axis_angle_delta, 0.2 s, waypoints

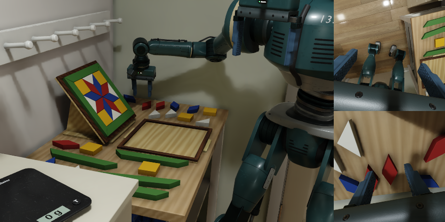R 54 -676 83, -18 -11 -98, 51 -86 0, 53. L 415 38 414, 0 0 -100, 0 -100 0, 110. Base. Camera 1130 409 567, -71 -62 -35, -67 74 4

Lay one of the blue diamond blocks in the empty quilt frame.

right position: -2.5 -6.6 -1.2; rotation: -0.20 0.23 0.95 14.2
left position: 0.0 0.0 0.0
base: 0.0 0.0 0.0
